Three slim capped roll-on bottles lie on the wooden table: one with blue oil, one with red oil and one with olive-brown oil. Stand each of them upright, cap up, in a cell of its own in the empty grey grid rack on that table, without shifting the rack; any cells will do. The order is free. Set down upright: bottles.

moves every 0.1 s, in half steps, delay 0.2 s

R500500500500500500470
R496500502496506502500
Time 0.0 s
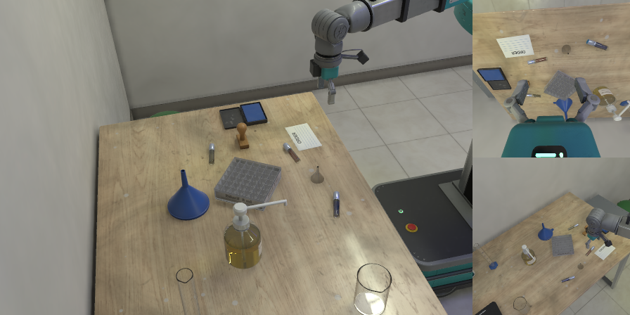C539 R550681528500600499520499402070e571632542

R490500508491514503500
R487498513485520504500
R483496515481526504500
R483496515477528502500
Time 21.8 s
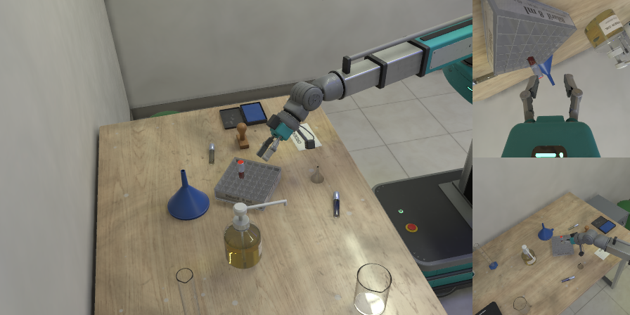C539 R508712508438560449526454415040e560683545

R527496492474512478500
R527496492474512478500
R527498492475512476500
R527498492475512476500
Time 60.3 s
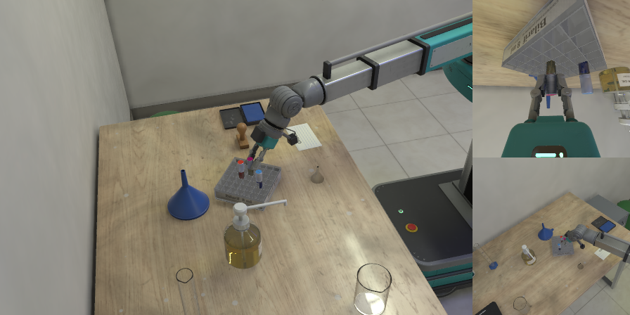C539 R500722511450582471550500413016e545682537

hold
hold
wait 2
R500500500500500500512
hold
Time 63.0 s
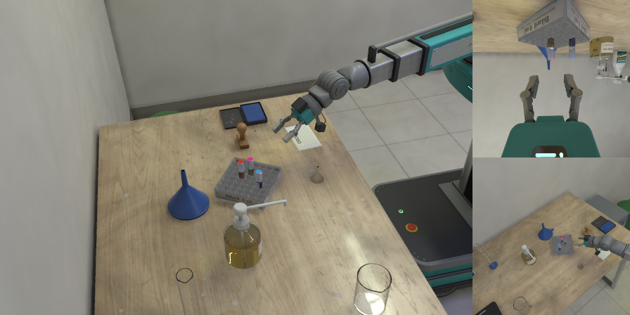C539 R521706523425550457549500413040e579682556

hold
hold
hold
hold
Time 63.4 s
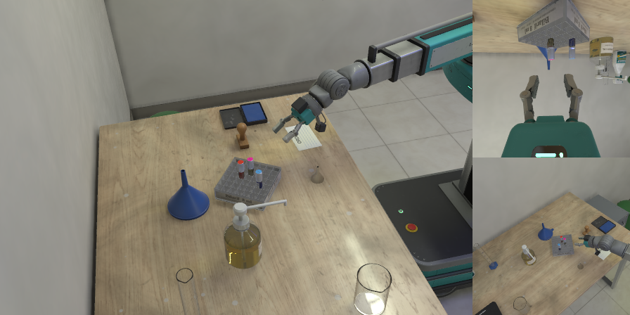C539 R521706523425550457549500413040e579682556

hold
hold
hold
hold
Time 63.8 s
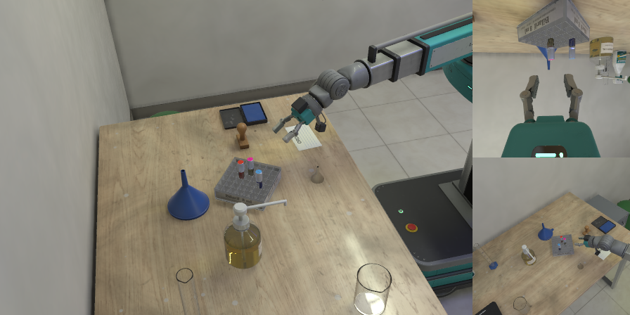C539 R521706523425550457549500413040e579682556

done
